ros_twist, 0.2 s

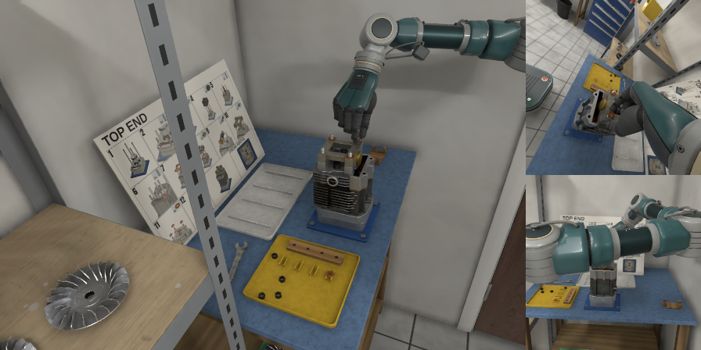R 470 -301 1022, -1 1 -100, 21 98 1, 6, tips 15 32 124, 15 62 126, 7 44 72, -10 40 65, -21 39 58. Base. Camera 308 440 1443, 41 -72 -57, -90 -43 -10

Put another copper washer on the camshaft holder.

twist: {linear: {x: 0.001, y: -0.004, z: -0.004}, angular: {x: 0.00, y: 0.00, z: 0.00}}
gripper: {position: 0.004}
thumb: {thumb_x: 0.000, thumb_y: 0.000, thumb_z: 0.000}
index: {index_x: 0.000, index_y: 0.000, index_z: 0.000}
middle: {middle_x: 0.000, middle_y: 0.000, middle_z: 0.000}
ring: {ring_x: 0.000, ring_y: 0.000, ring_z: 0.000}
little: {little_x: 0.000, little_y: 0.000, little_z: 0.000}
cmd_vel: {linear: {x: 0.000, y: 0.000}, angular: {z: 0.00}}
